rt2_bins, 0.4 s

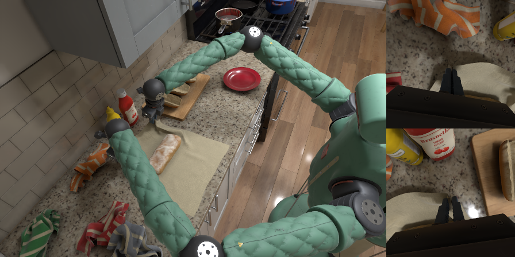R 916 32 515, 25 -3 -97, -15 -99 -1, 10. L 949 259 515, 26 -4 -97, -14 -99 0, 3. Base. Camera 411 681 1366, 27 -58 -76, -94 -33 -8

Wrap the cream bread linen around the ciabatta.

0 93 133 145 123 94 129 239 94 133 144 124 95 129 253 128 128 128
